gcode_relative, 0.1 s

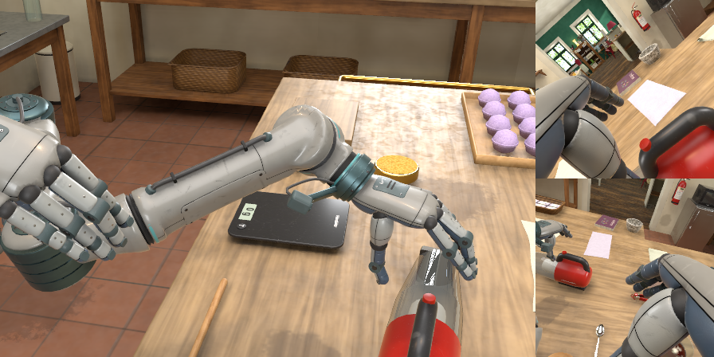R 497 87 1223, -11 41 -91, 93 35 5, 93, tips 15 -10 122, 21 103 119, 4 105 123, -13 105 119, -28 101 98. L 652 456 1047, 34 12 -93, -86 -35 -36, 93, tips 16 8 122, 21 -103 119, 4 -103 123, -13 -101 121, -28 -97 101. Camera 957 -100 1515, -64 60 -48, 68 73 0

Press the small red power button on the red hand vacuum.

T2 G91 G1 X-1.1 Y2.5 Z7.0
